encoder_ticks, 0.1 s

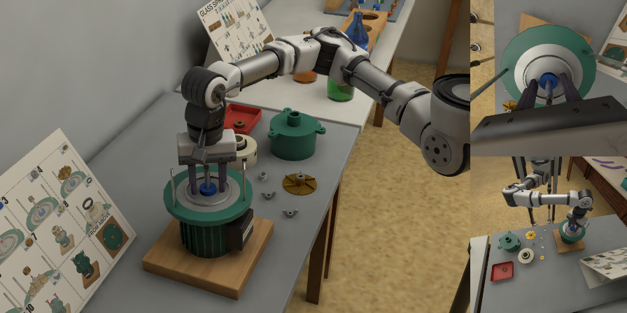R joints 38 98 -81 110 -80 95 -48, 683 142 183, 1 1 -100, 86 51 1, 45. Torso joints 592. Base. Camera 296 899 845, 33 -75 -57, -92 -39 -1
2478,3158,1124,3295,1135,3130,1506,45,592,0,0,2048

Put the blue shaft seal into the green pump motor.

2478,3158,1124,3295,1134,3130,1506,54,592,0,0,2048
